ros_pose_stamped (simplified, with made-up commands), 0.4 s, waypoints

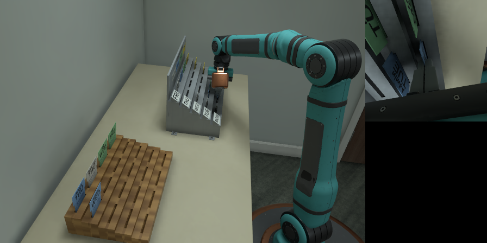R 398 -523 93, 0 13 -99, -100 6 1, 0. Base. Camera 473 739 812, 5 -82 -58, -99 -9 4
pose: {position: {x: 0.3984, y: -0.5235, z: 0.0935}, orientation: {x: -0.683, y: 0.727, z: 0.047, w: 0.045}}
gripper: {position: 0.0002}
base: {forward: 0.0000, left: 0.0000, turn_left: 0.000}

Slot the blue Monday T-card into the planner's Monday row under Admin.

pose: {position: {x: 0.3989, y: -0.5230, z: 0.0940}, orientation: {x: -0.683, y: 0.727, z: 0.048, w: 0.045}}
gripper: {position: 0.0082}
base: {forward: 0.0000, left: 0.0002, turn_left: 0.000}
